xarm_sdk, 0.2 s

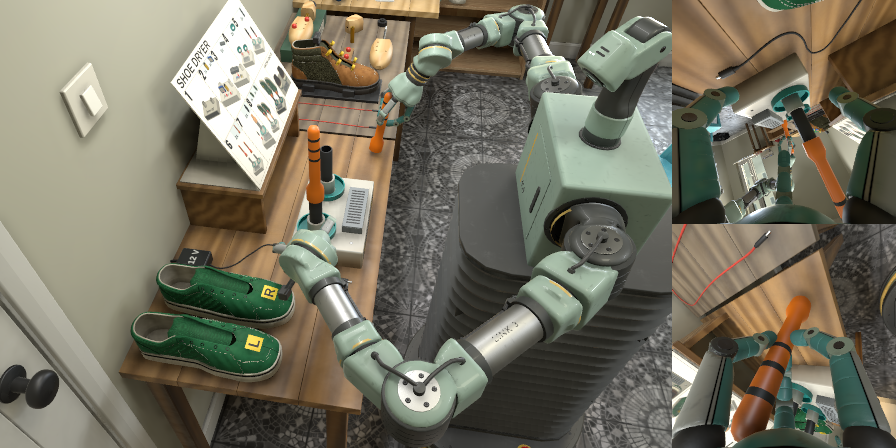R 414 -411 116, 47 2 -88, -47 85 -23, 18, tips 0 -18 145, 16 8 145, -13 9 145. L 518 99 139, 12 -70 -71, 99 13 4, 111, tips 0 64 147, 55 -32 147, -55 -32 147. Base. Camera 369 772 951, 10 -67 -73, -99 -15 1
right.set_servo_cartesian([413.8, -411.2, 116.5, -165.5, 24.1, -144.8])
right.set_gripper_position(109)
right.move_thumb(0.0, -17.7, 145.0)
right.move_index(15.7, 7.6, 145.2)
right.move_middle(-13.4, 9.0, 144.8)
left.set_servo_cartesian([518.3, 98.5, 138.7, 176.4, 45.0, 94.7])
left.set_gripper_position(664)
left.move_thumb(0.0, 63.6, 146.8)
left.move_index(54.9, -31.6, 146.7)
left.move_middle(-55.1, -31.7, 146.9)
base.move(0.0, 0.0, 0.0)

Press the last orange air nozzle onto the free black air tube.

right.set_servo_cartesian([419.0, -400.2, 168.7, -165.5, 23.5, -144.6])
right.set_gripper_position(21)
right.move_thumb(0.0, 3.6, 132.9)
right.move_index(-11.9, -7.1, 125.6)
right.move_middle(12.5, -7.6, 125.6)
left.set_servo_cartesian([518.4, 98.6, 138.7, 176.3, 45.1, 94.7])
left.set_gripper_position(665)
left.move_thumb(0.0, 63.5, 146.8)
left.move_index(55.0, -31.7, 146.5)
left.move_middle(-55.2, -31.5, 146.7)
base.move(0.0, 0.1, 0.0)
